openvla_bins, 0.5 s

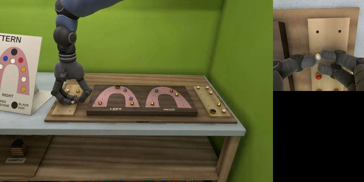R -255 43 873, -3 88 47, -100 -5 3, 5, tips 0 -16 159, 15 13 161, -15 9 160. Base. Camera 484, 4 -88 -47

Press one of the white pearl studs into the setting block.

138 104 117 128 136 133 0 128 128 128 128 128 128 128 128 128 128 128 128
